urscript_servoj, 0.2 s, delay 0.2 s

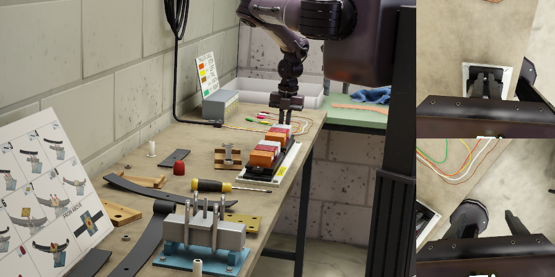R joints 100 77 -105 116 -84 -1 -39, 392 -358 167, 0 0 -100, -23 -97 0, 79. L joints 91 -13 -118 75 -62 6 -61, 422 -113 58, 4 0 -100, -87 -50 -3, 8. Torso joints 823. Base. Camera -994 1698 609, 68 -69 -25, -71 -71 5
servoj([1.7485, 1.3517, -1.8406, 2.0182, -1.4702, -0.0088, -0.6826]) # right
rq_move(73) # right
servoj([1.5927, -0.2184, -2.0658, 1.3175, -1.0846, 0.0977, -1.0571]) # left
rq_move(236) # left
set_torso([0.823])
set_base([0.000, 0.000, 0.0000])

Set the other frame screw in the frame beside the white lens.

servoj([1.5931, -0.2199, -2.0658, 1.3141, -1.0858, 0.1004, -1.0588]) # left
rq_move(208) # left
set_base([0.000, 0.000, -0.0002])
